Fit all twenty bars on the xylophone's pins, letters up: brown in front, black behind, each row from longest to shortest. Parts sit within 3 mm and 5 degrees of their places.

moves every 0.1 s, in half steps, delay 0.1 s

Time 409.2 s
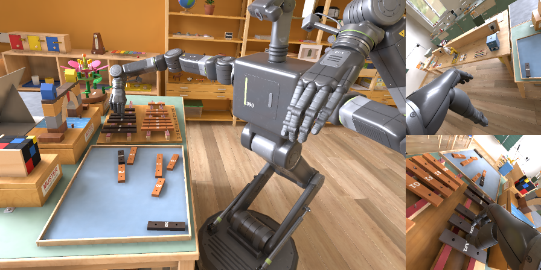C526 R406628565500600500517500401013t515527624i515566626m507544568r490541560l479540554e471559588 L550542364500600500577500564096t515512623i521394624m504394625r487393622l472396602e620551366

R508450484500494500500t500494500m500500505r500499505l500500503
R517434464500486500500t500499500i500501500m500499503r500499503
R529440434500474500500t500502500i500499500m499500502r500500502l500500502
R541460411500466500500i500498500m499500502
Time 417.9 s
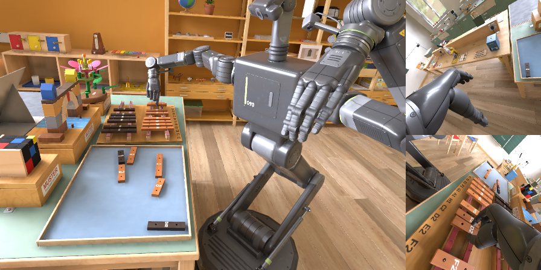C526 R444623607500600499517499401010t515530624i515565625m506544568r490541560l478541554e505555610 L550542364500600500577500564096t515512623i521394624m504394625r487393622l472396602e621551366

hold
hold
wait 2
R500498496
R499498493
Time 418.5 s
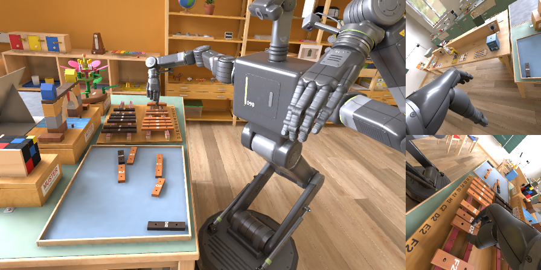C526 R444623607499600500517500401010t515530624i515565625m506544568r490541560l478541554e506555610 L550542364500600500577500564096t515512623i521394624m504394625r487393622l472396602e621551366

hold
hold
hold
R499500497t501506499m500500499
R501504498
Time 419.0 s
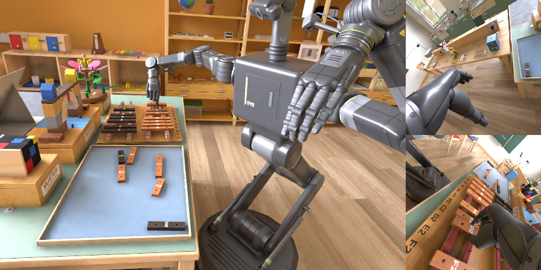C526 R443624606500600500517500401010t515530625i515565625m506544568r490541560l478541554e506555610 L550542364500600500577500564096t515512623i521394624m504394625r487393622l472396602e621551366

R501506498500502500500
R501508498
R501510498
R499512497
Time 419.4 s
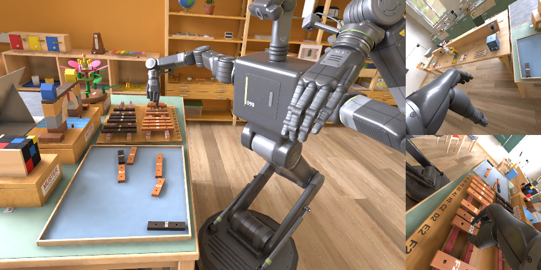C526 R444626606500600500516500401010t515530625i515565625m506544567r490541560l478541554e505555610 L550542364500600500577500564096t515512623i521394624m504394625r487393622l472396602e621551366

R499508497
hold
hold
hold
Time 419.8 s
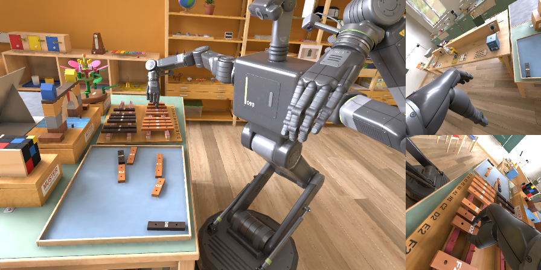C526 R443627606500600500516500401010t515530625i515565625m506544567r490541560l478541554e505556610 L550542364500600500577500564096t515512623i521394624m504394625r487393622l472396602e621551366

R501506498t500503499i500497499
R501512498t499500500i500499500
R499510497t500499500i500501500
Rt500498500i500502500
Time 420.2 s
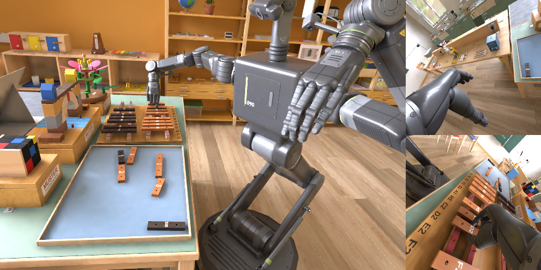C526 R443629606500600500516500401011t515529625i515566626m506544567r490541560l478541554e505556610 L550542364500600500577500564096t515512623i521394624m504394625r487393622l472396602e621551366

Rt500498500i500503500
R501496498t500497500i500504500
R501486498501500498500i500505500
R500472496502498496500
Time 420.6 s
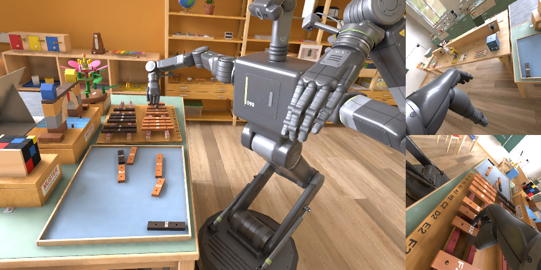C526 R443628606500600500516500401015t515526625i516568625m506544567r490541560l478541554e505556610 L550542364500600500577500564096t515512623i521394624m504394625r487393622l472396602e621551366

R492450480502492496500i500504500
R484436459502486496500t501499500i499500500m500500502r500500502l500500502
R470440428500474496500i499498500m500499505r500499503l501499503
R464458405500466496500i500497500m500500505r500498503l500499504
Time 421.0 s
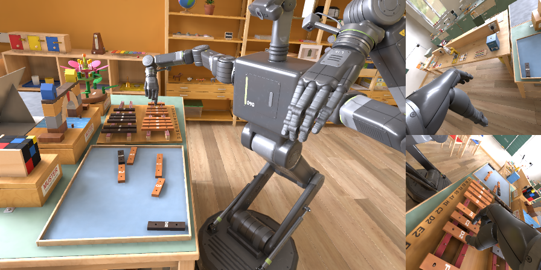C526 R441618599502600501525500403017t515525625i515571625m506544569r490541562l478540556e502553609 L551542364500600500577500564096t515512623i521394624m504394625r487393622l472396602e621551366

R456478388502460496500t499500499i500498500m500500505r500499503l501499503
R457490386502458496500m500500502l500500502
R459496387502458496500m500500502r500500502
R462498389502458496500l500500501
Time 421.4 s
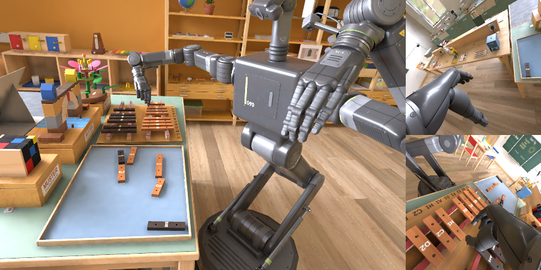C526 R432615577504600503552500414016t515525624i515569625m506543573r490540565l478539559e488554602 L550542364500600500577500564096t515512623i521394624m504394625r487393622l472396602e621551366

R467498389502458496500
R469500390502456496500
R472498391501458498500
R476498393503458499500
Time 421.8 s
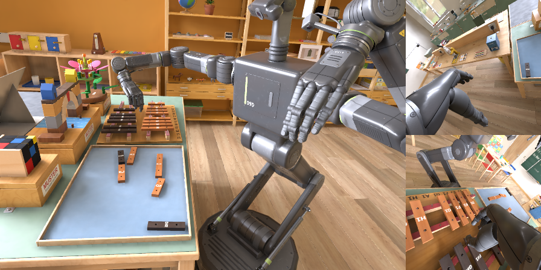C526 R426615556505600506574500433016t515525624i515569625m506543574r490540566l478539560e473556590 L550542364500600500577500564096t515512623i521394624m504394625r487393622l472396602e621551366

R481498391503458499500
R485498393504458497500
R491498394504458497500
R495498395503458499500
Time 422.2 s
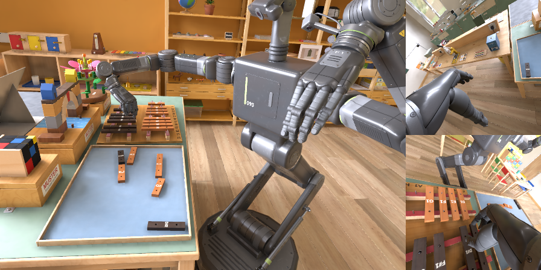C526 R422615534505599510591500458016t515525624i515569625m506543574r490540566l478539560e461558574 L550542364500600500577500564096t515512623i521394624m504394625r487393622l472396602e621551366

R497498394503458499500e455500409
R501498396503458499500
R505498398503458499500
R509498398502458501500
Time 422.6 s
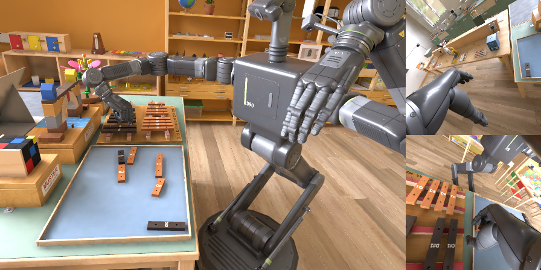C526 R422615513502599513599500486016t515525624i515569625m506543574r490540566l478539560e452559555 L550542364500600500577500564096t515512623i521394624m504394625r487393622l472396602e620551366

R512502401504458502500
R514508400504458502500e483494397
R515528403504460500500e489496388
R514546407504462502500e499508391
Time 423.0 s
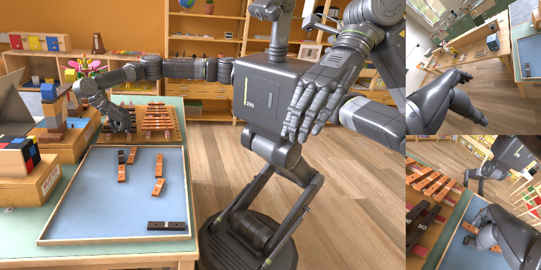C526 R424618493498599516599500516016t515525624i515569625m506543574r490540566l478539560e449558534 L550542364500600500577500564096t515512623i521394624m504394625r487393622l472396602e620551366

R512560433502472501500e504526413
R509562458502482501500
R503550484504492502500
R503532495
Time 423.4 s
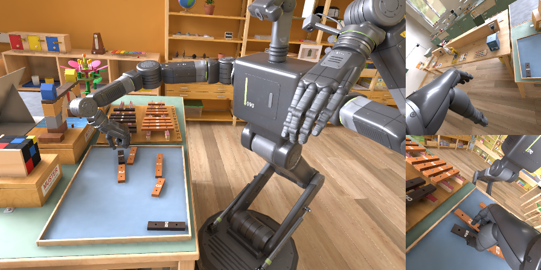C526 R425630483495598518595500530016t515525624i515569625m506543574r490540566l478539560e450564520 L550542364500600500577500564096t515512623i521394624m504394625r487393622l472396602e620551366

R502514501
hold
hold
hold
hold
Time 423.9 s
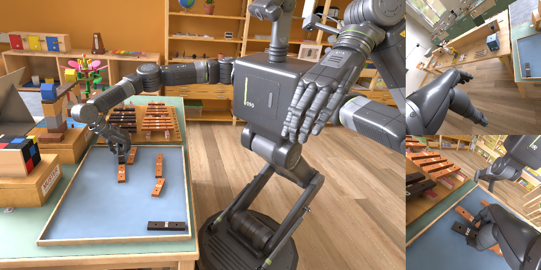C526 R425632483494598518595500530016t515525624i515569625m506543574r490540566l478539560e451565520 L550542364500600500577500564096t515512623i521394624m504394625r487393622l472396602e621551366

hold
R500498504
hold
R500498504
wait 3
R503512504
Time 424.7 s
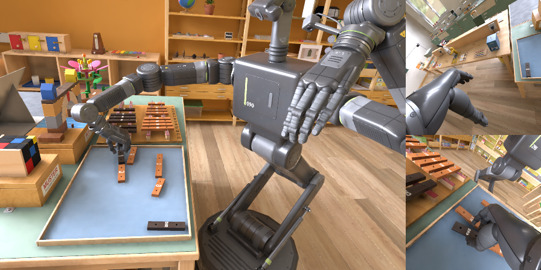C526 R425632483494598518595500530016t515525624i515569625m506543574r490540566l478539560e450565520 L550542364500600500577500564096t515512623i521394624m504394625r487393622l472396602e620551366

R503524504500498500500
R503528504
R501522503
R502512501
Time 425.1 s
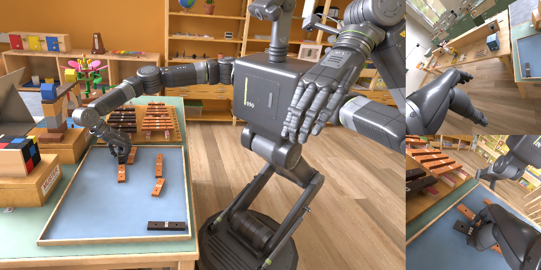C526 R425637483494598518595500531016t515525624i515569625m506543574r490540566l478539560e451568519 L550542364500600500577500564096t515512623i521394624m504394625r487393622l472396602e620551366

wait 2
R501498503
hold
Rt500503500i500496500
hold
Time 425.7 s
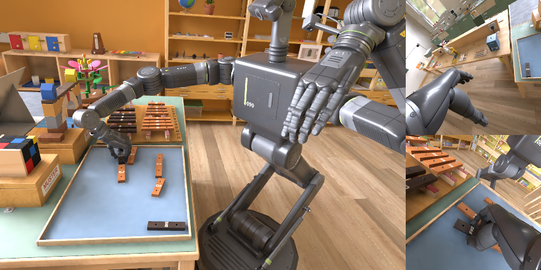C526 R425637483494598518595500531015t515525624i515569625m506543574r490540566l478539560e451568519 L550542364500600500577500564096t515512623i521394624m504394625r487393622l472396602e620551366

Rt500503500i500495500
Rt500503500i500495500
Ri500495500
Rt500501500i500498499
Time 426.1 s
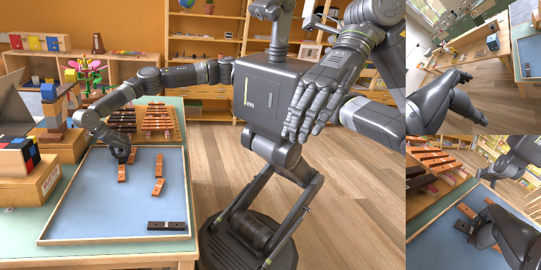C526 R425637483494598518595500531011t515528624i515564626m506544574r490540566l478539560e451568519 L550542364500600500577500564096t515512623i521394624m504394625r487393622l472396602e620551366

Rt501504499i501496498m500500498r500501498l501500498
Rm500500497r500500497
R502492501t501506499i501495499l501500497
R502480501m500500497r500500497
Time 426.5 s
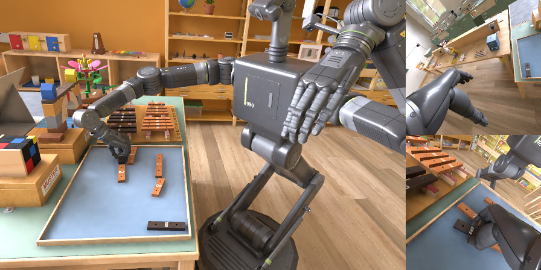C526 R425637483494598518595500531011t515528624i516564625m506544571r490540563l479539557e451568519 L550542364500600500577500564096t515512623i521394624m504394625r487393622l472396602e620551366

R498460504500506500500m500500497l500500498
R496436509500514500500t500505499m500500497r500501498l500501498
R493428514500524500500e491464527
R490434520500534500500e493466532
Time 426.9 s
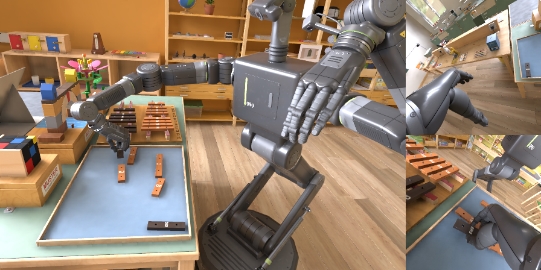C526 R425626484496598518597500523010t515528624i516564625m506544568r490541561l479540555e450563523 L550542364500600500577500564096t515512623i521394624m504394625r487393622l472396602e620551366

R489448523500542500500
R488460525500544500500
R488470525500542500500
R489476528501542498500
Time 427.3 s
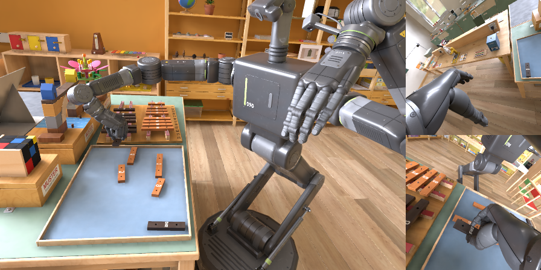C526 R422618489501598519600500494010t515528624i516564625m506544568r490541561l479540555e449559531 L550542364500600500577500564096t515512623i521394624m504394625r487393622l472396602e620551366

R490480526500542500500
R490486526500542500500
R488490525500542500500
R487494527500542500500
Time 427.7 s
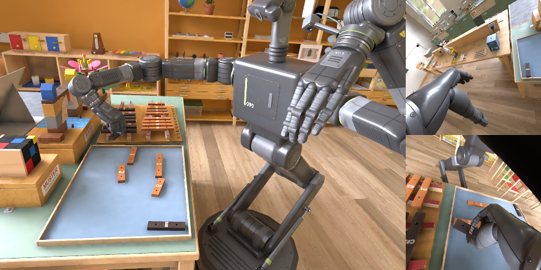C526 R420615494507598518594500465010t515528624i516564625m506544568r490541561l479540555e449559539 L550542364500600500577500564096t515512623i521394624m504394625r487393622l472396602e620551366

R487496527500544500500e504494542
R490498526500542500500
R490496526500542500500
R489498528500542500500
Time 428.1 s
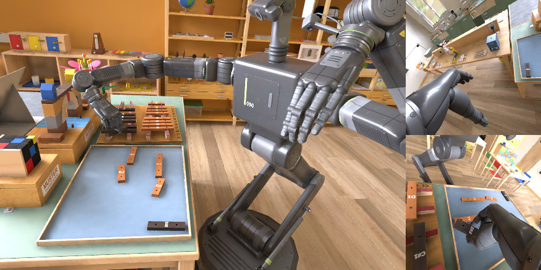C526 R418615499512598515580500439010t515528624i516564625m506544568r490541561l479540555e451559548 L550542364500600500577500564096t515512623i521394624m504394625r487393622l472396602e620551366

R489498528499544502500
R489498528499542502500
R489498528500542500500
R489498528500542500500
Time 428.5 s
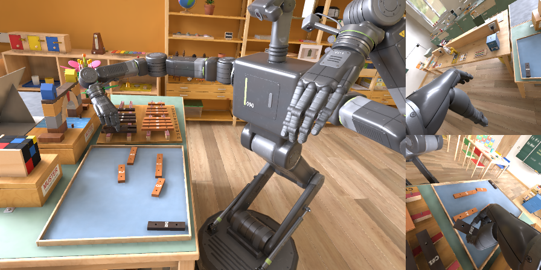C526 R415615504516598511558500418010t515528624i516564625m506544568r490541561l479540555e453559558 L550542364500600500577500564096t515512623i521394624m504394625r487393622l472396602e620551366

R489498528500542500500
R491496529500542500500
R491496529500542500500
R491498529499542502500
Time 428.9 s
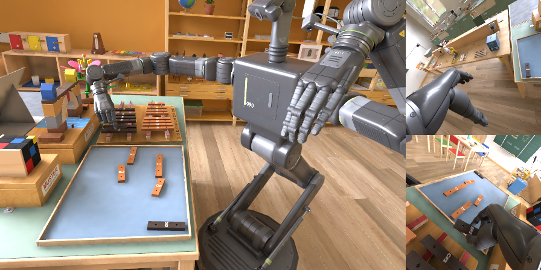C526 R413615510519598506532500405010t515528624i516564625m506544568r490541561l479540555e458559568 L550542364500600500577500564096t515512623i521394624m504394625r487393622l472396602e620551366

R490498531499542502500e524490547
R489498532500542500500
R490496531500542500500
R490498531500542500500
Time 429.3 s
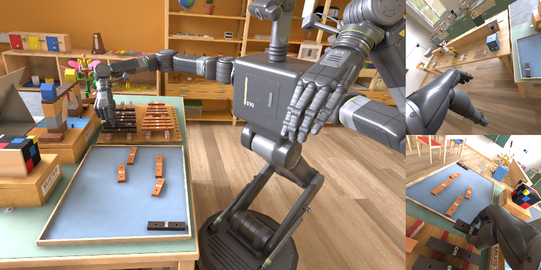C526 R411615516520598500503500400010t515528624i516564625m506544568r490541561l479540555e463557577 L550542364500600500577500564096t515512623i521394624m504394625r487393622l472396602e620551366

R490496531502542501500
R492498531502542501500
R492498531499542502500
R491498533499542502500
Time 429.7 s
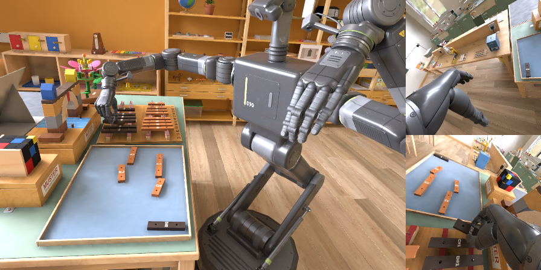C526 R408615522518598495474500404010t515528624i516564625m506544568r490541561l479540555e469557585 L550542364500600500577500564096t515512623i521394624m504394625r487393622l472396602e620551366

R491496533500542500500
R491496533500542500500
R491498533500542500500
R491498533500542500500
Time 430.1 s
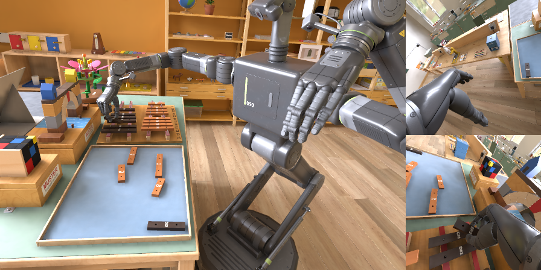C526 R406615528516598489446500416010t515528624i516564625m506544568r490541561l479540555e475556592 L550542364500600500577500564096t515512623i521394624m504394625r487393622l472396602e620551366

R491498533502542501500
R491496533502544501500
R493496534500544500500
R492498536500542500500e526502524
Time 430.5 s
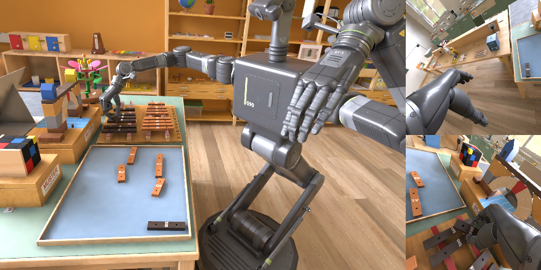C526 R404615535512598485424500435010t515528624i516564625m506544568r490541561l479540555e481555597 L550542364500600500577500564096t515512623i521394624m504394625r487393622l472396602e620551366

R492498536500542500500
R492498536500542500500
R493498539500544500500
R493498539502542501500
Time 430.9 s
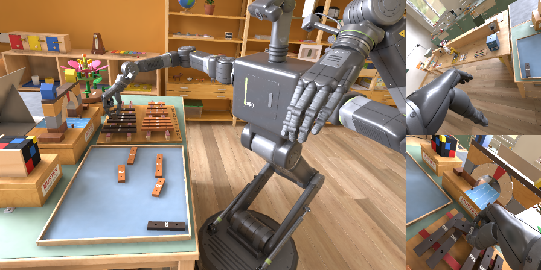C526 R402615542508598482408500460010t515528624i516564625m506544568r490541561l479540555e486555600 L550542364500600500577500564096t515512623i521394624m504394625r487393622l472396602e620551366

R493498539502542501500
R493498539500542500500t501506499i500495499m500500499r500501499l500500499
R492498540500544500500
R494498541500544500500
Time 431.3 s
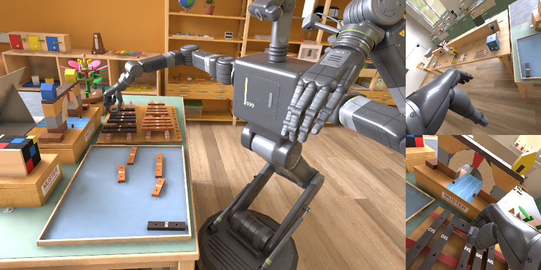C526 R400615550502598481401500488010t515529624i515564625m507544567r490541560l478540554e489553602 L550542364500600500577500564096t515512623i521394624m504394625r487393622l472396602e620551366

R494496541500544500500
R494496544500544500500e507502503
R494498544500542500500e505504503
R494500544500542500500e504504502
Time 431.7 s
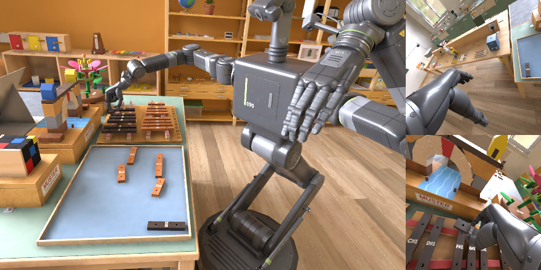C526 R398615559497598481402500517010t515529624i515564626m507544567r490542560l478540554e491553603 L550542364500600500577500564096t515512623i521394624m504394625r487393622l472396602e620552366

R493496548502542501500e505502504
R495498551502544501500
R496496549500542500500
R498502550501542498500
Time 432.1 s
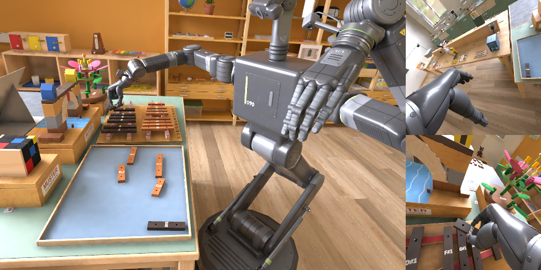C526 R397615569491598483411500545010t515529624i515564626m507544567r490542560l478540554e492553604 L550542364500600500577500564096t515512623i521394624m504394625r487393622l472396602e621551367

R495498553500544500500
R495498557502544501500
R497498561502542501500
R498496564500542500500
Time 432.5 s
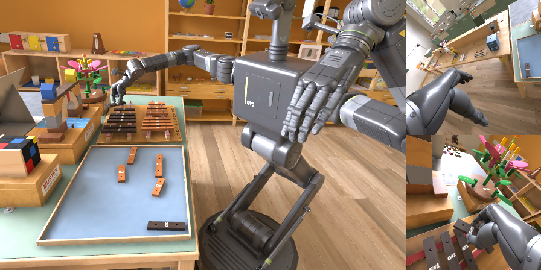C526 R396615581486598486428500570010t515529624i515564626m507544567r490542560l478540554e491553604 L550542364500600500577500564096t515512623i521394624m504394625r487393622l472396602e621551366

R499496566500542500500
R500496573500542500500
R501498580502542501500
R501498589500544500500
